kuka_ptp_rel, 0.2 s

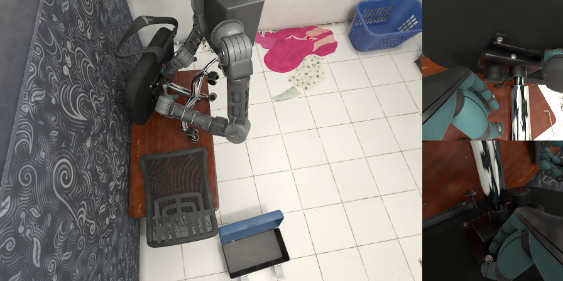R joints -11 9 -56 119 -45 -101 -35, 284 -93 688, 29 -84 -45, 51 53 -68, 10, tips 16 29 124, 15 65 125, 7 43 74, -10 40 66. L joints 2 41 -35 115 64 -73 33, 289 96 667, -69 -38 -62, -73 42 55, 22, tips 15 -29 124, 21 -66 126, 4 -66 125, -12 -66 122. Torso joints 243. Base. Camera 322 794 1839, -12 -32 -94, -95 32 1

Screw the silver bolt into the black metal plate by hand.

R: PTP_REL {A1 0.39, A2 -0.68, A3 -0.04, A4 -0.49, A5 0.01, A6 -0.15, A7 -0.30}
R: GRIP(9.9)
L: PTP_REL {A1 0.10, A2 0.33, A3 0.31, A4 -0.10, A5 0.38, A6 -0.12, A7 -0.29}
